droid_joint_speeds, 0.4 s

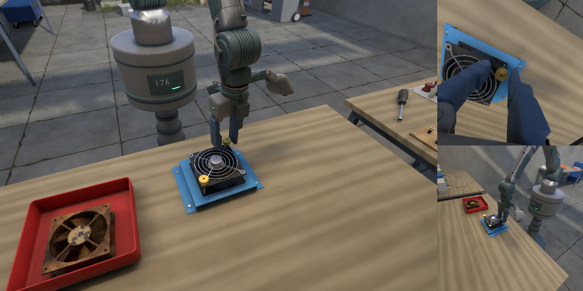R joints -8 47 97 0 36 0, 604 79 81, 0 0 -100, -13 99 0, 38. Torso joints 254. Camera 1027 -149 503, -67 30 -68, 40 92 1

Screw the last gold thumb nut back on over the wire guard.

[0.02, -0.04, 0.09, -0.01, -0.05, -2.13, 0.58, 0.000]
